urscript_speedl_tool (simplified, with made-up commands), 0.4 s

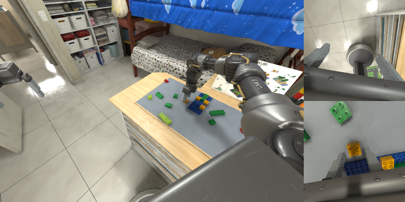R 258 596 615, 0 100 0, 67 0 74, 47. L -469 292 294, 0 100 0, 90 0 44, 110. Base. Head -26 46. Camera 652, 0 72 70, 100 0 0

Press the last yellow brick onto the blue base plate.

right: speedl(in_tool([0.001, 0.000, 0.052, 0.00, 0.00, 0.00]), a=5)
right: rq_move(145)
left: speedl(in_tool([0.000, 0.000, 0.000, 0.00, 0.00, 0.00]), a=5)
left: rq_move(0)
set_base([0.000, 0.000, 0.000])
set_head([0.00, 0.00])
